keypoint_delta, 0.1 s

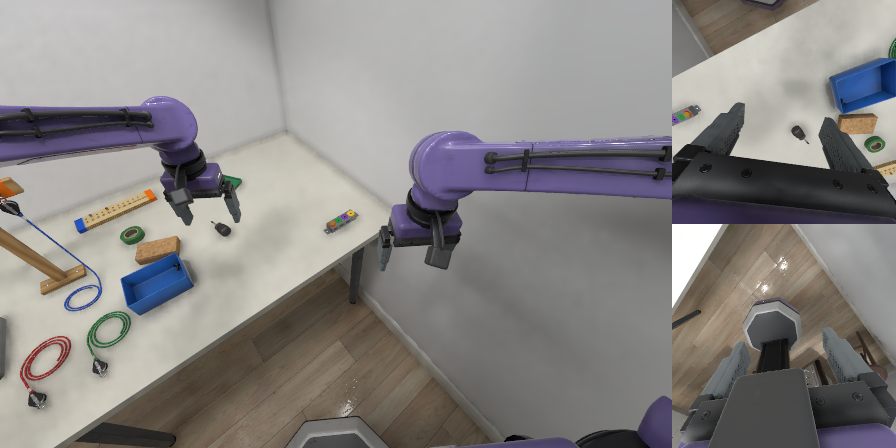R 135 405 274, 0 100 0, 100 0 8, 94. L -270 421 398, 0 100 0, -100 0 -8, 94. Base. Camera 1442, 0 75 67, 100 0 0

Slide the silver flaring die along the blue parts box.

R500499499500501499500501499 L500499499500501500500501500 B520499452
